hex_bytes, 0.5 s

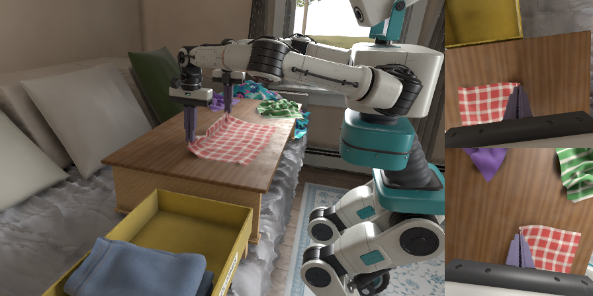R 31 366 1296, 1 100 0, 95 -1 -32, 2. L -99 368 957, -3 100 1, -95 -3 31, 2. Base. Camera 1184, 1 39 92, 100 -2 0

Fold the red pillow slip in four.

8086EB9B5800800800FFF8038FB9AF7948017FCFFF800800800
